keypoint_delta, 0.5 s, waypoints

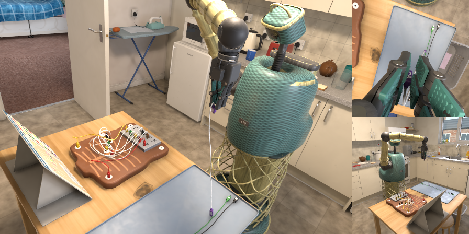R 192 375 754, 3 100 3, 73 0 -68, 11. Base. Camera 846, 6 51 86, 99 -12 0

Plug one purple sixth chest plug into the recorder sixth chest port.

R499499500503500495496500502 B500500500
